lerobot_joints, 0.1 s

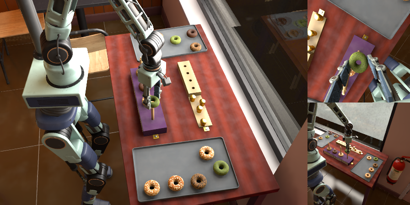R joints -15 18 -34 129 16 37 8, 373 -93 164, -1 0 -100, -62 -79 0, 51. Torso joints 436. Base. Camera 359 -908 1113, 2 64 -76, 100 -4 -1
{"j1.pos": -15.3, "j2.pos": 17.8, "j3.pos": -33.8, "j4.pos": 129.5, "j5.pos": 16.4, "j6.pos": 37.1, "j7.pos": 7.8, "grip.pos": 37, "t1.pos": 436.0, "forward.pos": 0.0, "left.pos": 0.0, "turn_left.pos": 0.0}

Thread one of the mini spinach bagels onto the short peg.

{"j1.pos": -14.4, "j2.pos": 18.7, "j3.pos": -33.1, "j4.pos": 129.6, "j5.pos": 17.4, "j6.pos": 36.3, "j7.pos": 6.6, "grip.pos": 36, "t1.pos": 435.9, "forward.pos": 0.0, "left.pos": -0.2, "turn_left.pos": 0.0}
